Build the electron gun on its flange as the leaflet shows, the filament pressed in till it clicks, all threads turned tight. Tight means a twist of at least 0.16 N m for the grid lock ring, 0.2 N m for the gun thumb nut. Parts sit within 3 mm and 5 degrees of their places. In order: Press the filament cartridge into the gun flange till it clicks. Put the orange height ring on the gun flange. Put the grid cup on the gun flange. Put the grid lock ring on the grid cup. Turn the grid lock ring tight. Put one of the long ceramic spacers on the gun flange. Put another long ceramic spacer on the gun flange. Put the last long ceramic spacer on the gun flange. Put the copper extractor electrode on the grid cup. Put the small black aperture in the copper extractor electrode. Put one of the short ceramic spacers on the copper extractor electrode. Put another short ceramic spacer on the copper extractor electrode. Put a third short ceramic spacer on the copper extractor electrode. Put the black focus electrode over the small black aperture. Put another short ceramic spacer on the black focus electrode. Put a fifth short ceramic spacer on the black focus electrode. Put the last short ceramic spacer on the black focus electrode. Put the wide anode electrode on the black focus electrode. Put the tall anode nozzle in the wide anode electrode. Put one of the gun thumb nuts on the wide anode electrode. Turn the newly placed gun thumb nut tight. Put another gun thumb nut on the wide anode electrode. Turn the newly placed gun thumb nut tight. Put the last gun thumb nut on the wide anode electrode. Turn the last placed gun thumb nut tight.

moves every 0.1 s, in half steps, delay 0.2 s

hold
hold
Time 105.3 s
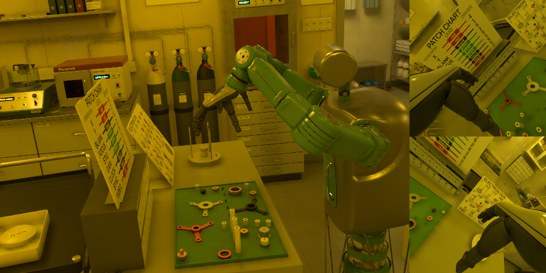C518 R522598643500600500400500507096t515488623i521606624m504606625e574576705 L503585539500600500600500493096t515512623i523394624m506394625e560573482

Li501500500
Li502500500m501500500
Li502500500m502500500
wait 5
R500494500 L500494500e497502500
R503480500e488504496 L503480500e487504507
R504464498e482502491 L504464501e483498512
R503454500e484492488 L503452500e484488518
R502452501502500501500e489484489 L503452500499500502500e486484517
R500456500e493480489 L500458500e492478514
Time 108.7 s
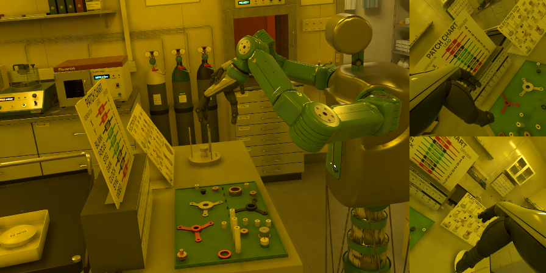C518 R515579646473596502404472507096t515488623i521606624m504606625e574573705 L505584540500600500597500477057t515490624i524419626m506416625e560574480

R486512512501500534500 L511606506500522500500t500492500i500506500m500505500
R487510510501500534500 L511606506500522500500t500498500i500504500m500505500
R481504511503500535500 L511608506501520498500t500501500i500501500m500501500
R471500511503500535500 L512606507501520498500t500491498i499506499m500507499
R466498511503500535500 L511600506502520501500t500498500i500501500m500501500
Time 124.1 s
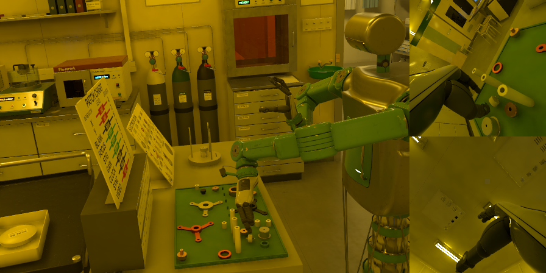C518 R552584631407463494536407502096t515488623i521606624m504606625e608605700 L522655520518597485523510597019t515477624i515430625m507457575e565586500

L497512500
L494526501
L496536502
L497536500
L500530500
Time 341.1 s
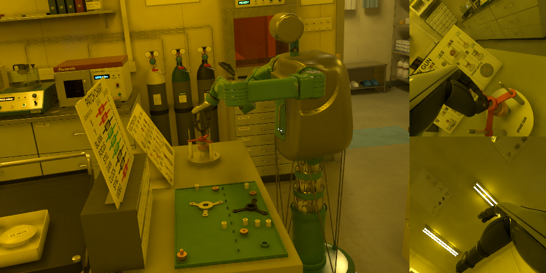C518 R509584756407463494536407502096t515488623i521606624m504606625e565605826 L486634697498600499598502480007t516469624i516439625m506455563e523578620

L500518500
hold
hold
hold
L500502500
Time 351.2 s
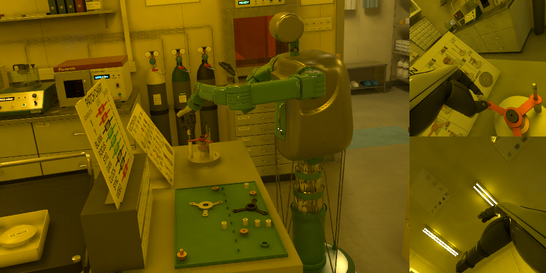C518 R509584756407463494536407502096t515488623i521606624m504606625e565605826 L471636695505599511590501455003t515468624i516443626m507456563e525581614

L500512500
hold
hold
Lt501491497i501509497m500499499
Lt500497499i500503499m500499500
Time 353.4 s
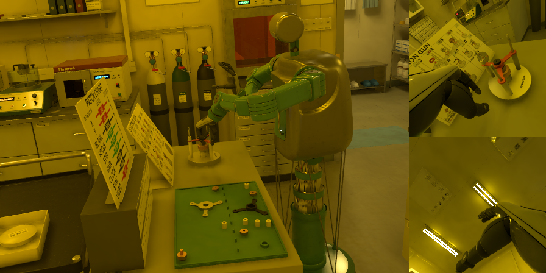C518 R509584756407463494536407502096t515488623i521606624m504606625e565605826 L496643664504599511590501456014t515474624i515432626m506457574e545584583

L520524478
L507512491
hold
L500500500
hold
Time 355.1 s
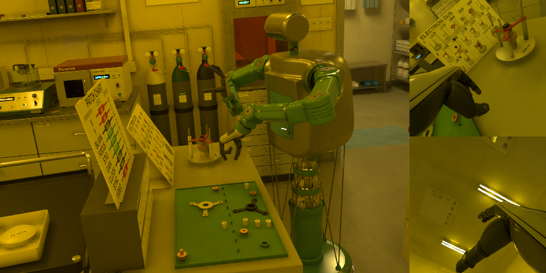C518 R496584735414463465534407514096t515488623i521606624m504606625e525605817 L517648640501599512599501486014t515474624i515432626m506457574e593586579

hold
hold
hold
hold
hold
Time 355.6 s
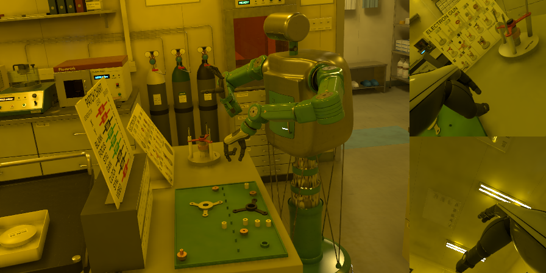C518 R495584732415463463534407515096t515488623i521606624m504606625e524605817 L519648638501599512599501489014t515474624i515432626m506457574e595586580

L505504484
L511512463
L521520435
L527526414501500498500
L529528408
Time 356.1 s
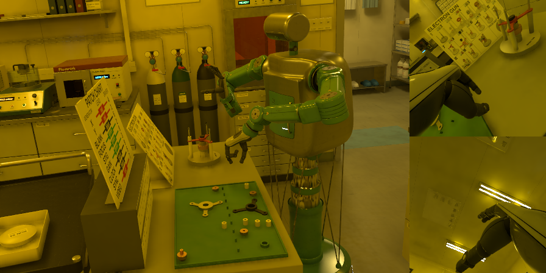C518 R495584732415463463533407515096t515488623i521606624m504606625e524605817 L521650631501599512599501489014t515474624i515432626m506457574e601586578

L526526419
L519518441
L513512461
L505506481
hold
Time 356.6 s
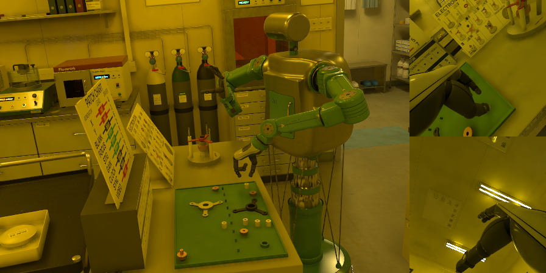C518 R495584732415463463534407515096t515488623i521606624m504606625e524605817 L527656612501599512599500489014t515474624i515432626m506457574e614586576

hold
hold
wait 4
L499510502
L499520502
L500532500e489504501
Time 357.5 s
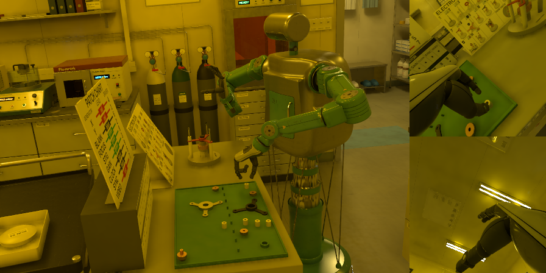C518 R495584732415463463534407515096t515488623i521606624m504606625e524605817 L527657612501599512599500489014t515474624i515432626m506457574e614586576

L501536498
L500530500
L502520501
L500508500
hold
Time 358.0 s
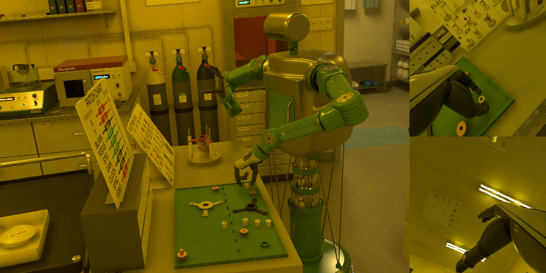C518 R495584732415463463533407515096t515488623i521606624m504606625e524605817 L527664612501599512599500489014t515474624i515432626m506457574e612588577

hold
Lt500498500i500504500
Lt500496500i501506500
Lt500496500i501507500
Lt500496500i501507500
Lt500496500i501506500m500500501
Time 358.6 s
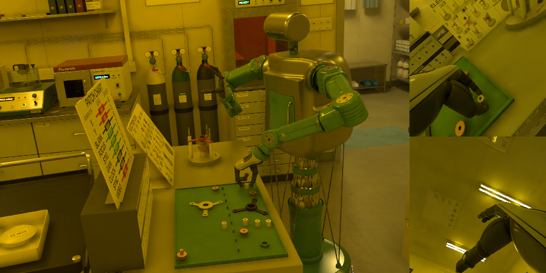C518 R495584732415463463533407515096t515488623i521606624m504606625e524605817 L527664612501599512599500489009t515471624i516437626m506457574e612588577

Li501507499
Lt499500500i500503499
Lt500495499i500506498m500500499
Lt501490497i501510497m500500497
L500498500t502487496i502511496
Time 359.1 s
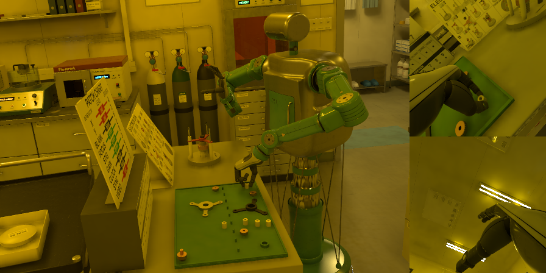C518 R495584732415463463534407515096t515488623i521606624m504606625e524605817 L527664612501599512599500489005t515469625i516443626m506457574e612588577

L500484503t501488496m500500497
L497468508t501488497i502513496m500500497
L485452532500498500500m500500497
L473440557501496498500m500500497
L467436574501494498500
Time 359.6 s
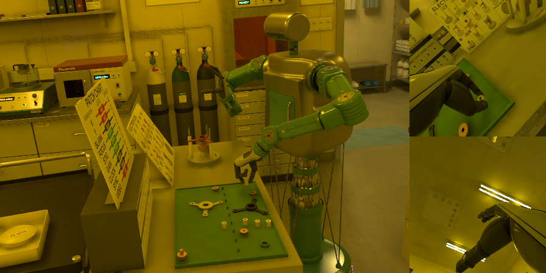C518 R495584732415463463534407515096t515488623i521606624m504606625e524605817 L526658615501599512599500489003t515468624i516443626m506457569e611587576

L467436578500494500500t501487496m500500497
L465438580500494500500e432482512
L465440580500494500500m500500497e424478519
L465440580500494500500e422478525
L465438580500494500500e420476531
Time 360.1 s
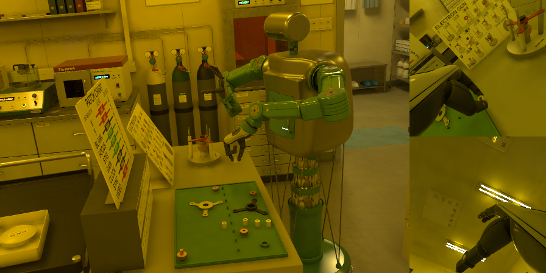C518 R495584732415463463533407515096t515488623i521606624m504606625e524605817 L517641635501599512600500495003t515468624i516443626m506456566e595583579

L465440580500494500500t501488496m500499498e422472535
L464442581e419470545
L462446584500496500500e418472552
L462456587500494500500e420476559
L459468590502494501500e423480569
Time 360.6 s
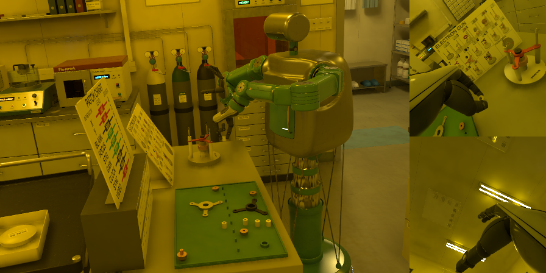C518 R495584732415463463533407515096t515488623i521606624m504606625e524605817 L506625659501599512600499500003t515468624i516443626m506455563e573576590

L460480593500494503500e427482577
L461492589499494502500
L467500578500496500500
L477504555502496501500
L486502534
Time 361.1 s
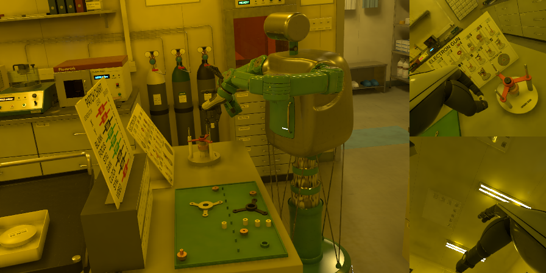C518 R495584732415463463534407515096t515488623i521606624m504606625e524605817 L497621680500599512600499505003t515468624i516443626m506455563e555572610

L493502515
hold
hold
hold
hold
hold
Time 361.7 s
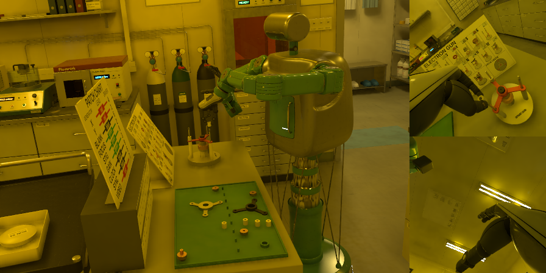C518 R495584732415463463533407515096t515488623i521606624m504606625e524605817 L495622685499599513600500506003t515468624i516443626m506455563e552573614

L500502500
L500502500499500502500
L500504500499500504500
hold
L500504500500500503500
L500508500
L500512500
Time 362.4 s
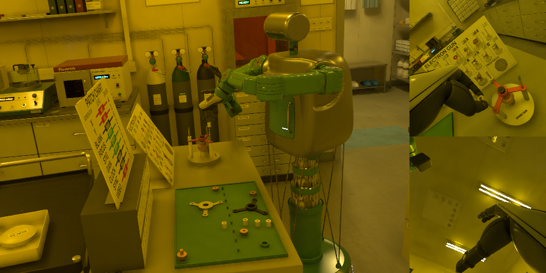C518 R495584732415463463534407515096t515488623i521606624m504606625e524605817 L495622685497599512600502506003t515468624i516443626m506455563e552573613

L500514500
L500512500
hold
L500502500
hold
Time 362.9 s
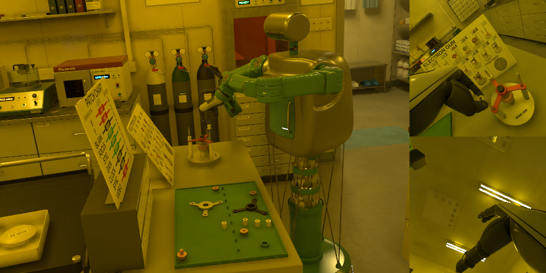C518 R495584732415463463533407515096t515488623i521606624m504606625e524605817 L495625685496599512600503506003t515468624i516443626m506455563e552575613

hold
L500518500
L500538500
L499554502e498524503
L499562502
L500548500
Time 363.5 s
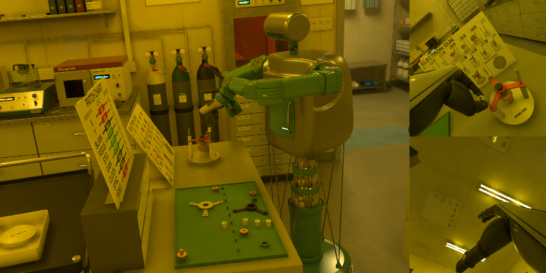C518 R495584732415463463533407515096t515488623i521606624m504606625e524605817 L495631685496599512600503506003t515468624i516443626m506455563e552579614

L501528498
L501512498
L500504500
hold
hold
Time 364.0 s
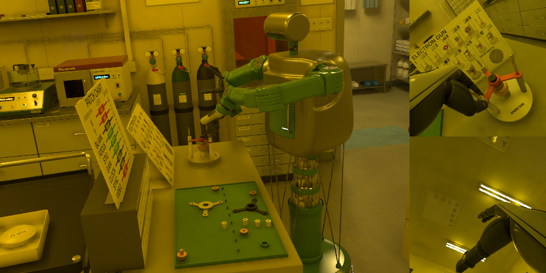C518 R495584732415463463533407515096t515488623i521606624m504606625e524605817 L495640685496599512600503506003t515468624i516443626m506455563e552583614

Lt501494499i501506498
Lt500499500i500501500
Lt500501500i500499500
L500498500t500501500i500498500
L501484496t500502500i500498500
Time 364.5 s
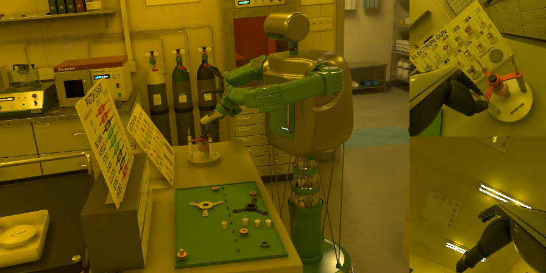C518 R495584732415463463534407515096t515488623i521606624m504606625e524605817 L495639685496599512600503506006t515469625i516442626m506455563e552583614

L502472484t500503500i499497500
L508482451500498500500t500507500i499490499m500500502
L516500416500494500500t500505500i499492499m500501507e544492435
L519512395500494500500t500502500m500500506e556496429
L520514394501494498500t500499500m500500503
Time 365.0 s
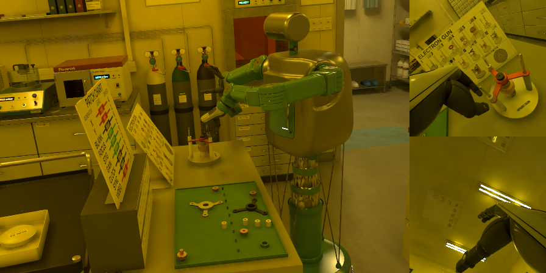C518 R495584732415463463533407515096t515488623i521606624m504606625e524605817 L496636675496599512600503508015t515475625i515434625m507456566e557581606

L520516394500494497500t500498500m500501504
L520518394500494497500
L519516392500494500500m500501504e575500444
L519516392500494500500e574496451
L520516394498494499500m500499502e571498459
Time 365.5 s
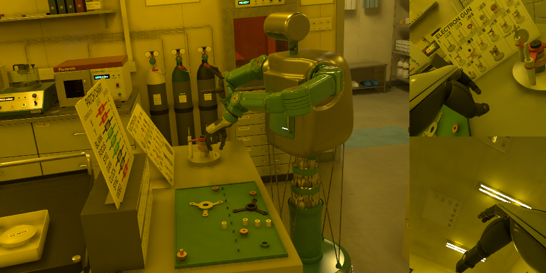C518 R495584732415463463533407515096t515488623i521606624m504606625e524605817 L502640646496599512599502514014t515474625i515432625m507457572e576582588

L519516392500494497500e571502464
L517516394501494498500e569500470
L517516394500494500500e564498477
L520516394498494499500
L519518392498494499500
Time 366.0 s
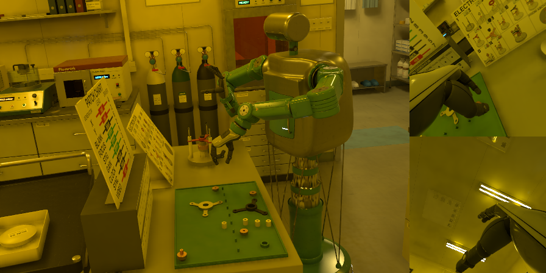C518 R495584732415463463534407515096t515488623i521606624m504606625e524605817 L507645615496599512598502519014t515474625i515432625m507457574e594581579

L519518392500494500500
L520516394500494500500
L520516394500494500500
L519516392501494498500e524496496
L519516392500494497500
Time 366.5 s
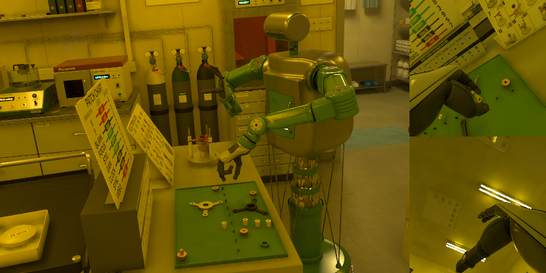C518 R495584732415463463533407515096t515488623i521606624m504606625e524605817 L512649589496599512597501524014t515474625i515432625m507457574e607583577

L519514392498494499500
L520516394500494500500
L520516394500494500500
L517516401498494499500
L515514413
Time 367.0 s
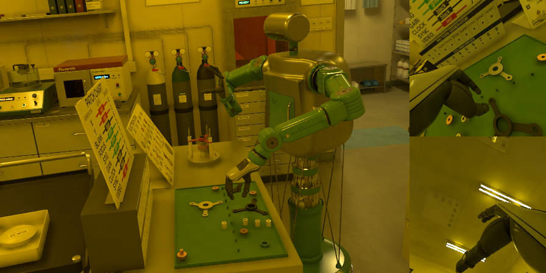C518 R495584732415463463534407515096t515488623i521606624m504606625e524605817 L517653560496599513596500530014t515474625i515432625m507457574e609584576

L511510437497498500500
L508506461
L504504482500498500500
hold
hold
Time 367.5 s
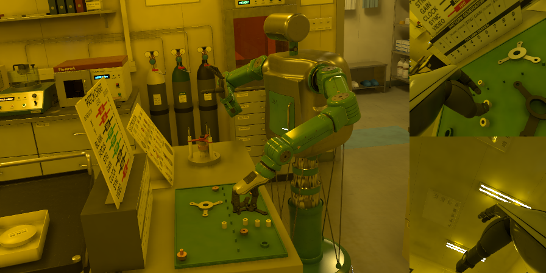C518 R495584732415463463533407515096t515488623i521606624m504606625e524605817 L520656545496599512595500532014t515474625i515432625m507457574e606588577

hold
L498508499
L498520499
L498532499
L500536500e489510504
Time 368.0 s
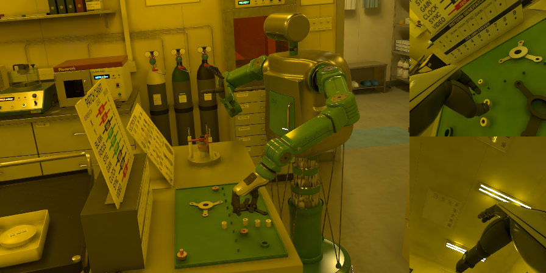C518 R495584732415463463534407515096t515488623i521606624m504606625e524605817 L520658545496599512595500532014t515474625i515432625m507457574e605589577

L500530500
L500520500497500500500
hold
L500502500500500500500
hold
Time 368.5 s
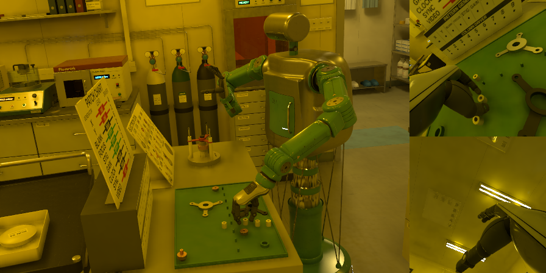C518 R495584732415463463533407515096t515488623i521606624m504606625e524605817 L520664545496599511595500532014t515474625i515432625m507457574e604591578

hold
Lt500497500i500503500
Lt500494500i500505500
Li500505500
Lt500495500i501505500
Lt500495500i501505500
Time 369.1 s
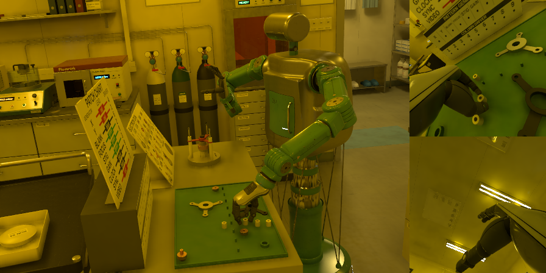C518 R495584732415463463533407515096t515488623i521606624m504606625e524605817 L520664545496599511595500532008t515469625i515436625m507457574e603591578

Lt500495500i501505500
Lt500499500i500502500
Lt500495498i500505498m500500499
Lt501491497i501509497m500500497
L500498500t501488496i502512496
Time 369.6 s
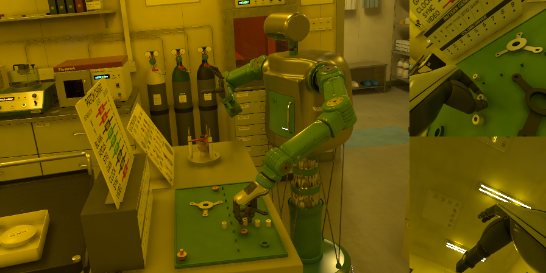C518 R495584732415463463533407515096t515488623i521606624m504606625e524605817 L520664545496599511595500532003t515466625i516440626m507456574e603591578

L499482504i502511496m500500497
L499466514t501488496i502511496m500500497
L493460548500506500500m500500497
L486462583500512500500m500500497
L481464602500514500500
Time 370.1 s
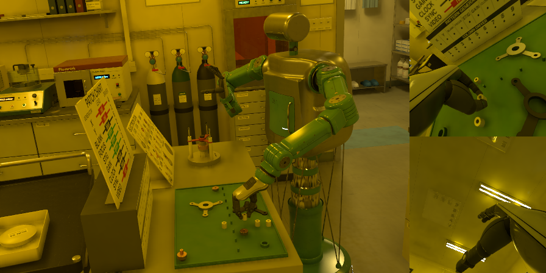C518 R495584732415463463534407515096t515488623i521606624m504606625e524605817 L519659550496599511595500531002t515465624i516440625m507456569e607587577

L481466608500512500500m500500497e505472497
L481468608501512498500
L481466608503514500500m500500497
L481468608503514500500
L481468608500514500500m500499498
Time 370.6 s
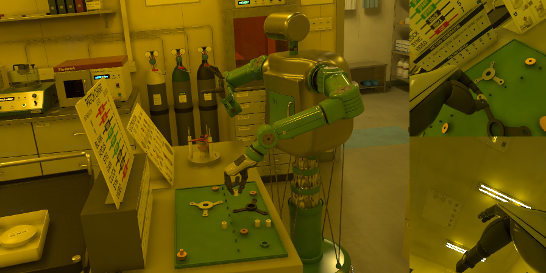C518 R495584732415463463534407515096t515488623i521606624m504606625e524605817 L514649578498599511598500519002t515465624i516440625m507456565e609581576

L481468608500514500500
L481468608500514500500e468484505
L481468608501514498500e461482507
L481466608501514498500e453484511
L481468608500514500500e448482515
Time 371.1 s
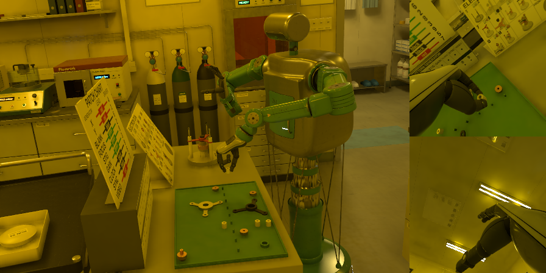C518 R495584732415463463534407515096t515488623i521606624m504606625e524605817 L509641607499599511600500506002t515465624i516440625m507455563e601578578

L481468608502512501500
L481468608503512500500
L481468608501514498500
L481468608500514500500
L481468608500514500500e431480540
